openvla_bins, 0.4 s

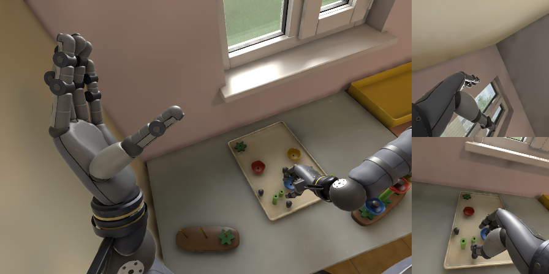R 262 160 737, -27 58 77, 3 -80 61, 26, tips 15 19 125, 15 75 126, 7 43 74, -10 40 66, -21 39 60. L -83 -53 225, 56 -78 -28, 83 55 10, 96, tips 15 12 123, 21 -106 124, 4 -106 125, -13 -107 122, -28 -104 102. Camera 811, -17 -60 -78

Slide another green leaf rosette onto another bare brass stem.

188 82 141 127 128 124 68 128 128 128 128 128 128 128 128 128 128 128 128 128 128 128 128 128 128 128 128 128 255 128 128 128 128 128 128 128 128 128 128 128 128 128 128 128
